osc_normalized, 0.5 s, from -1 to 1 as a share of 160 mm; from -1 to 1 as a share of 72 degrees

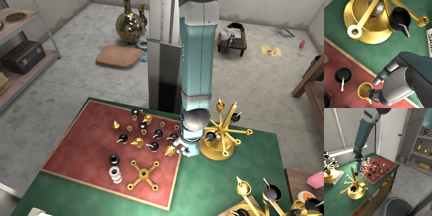R 513 217 71, -1 -60 -80, 1 80 -60, 5, tips 15 32 124, 15 62 126, 7 43 74. Base. Camera 844 251 700, -61 -19 -77, -33 94 3

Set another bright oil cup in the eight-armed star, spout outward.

[0.001, -0.024, -0.193, 0.000, 0.000, 0.000, 0.89, 0.000, 0.000, 0.000, 0.000, 0.000, 0.000, 0.000, 0.000, 0.000, 0.000, 0.000, 0.000]
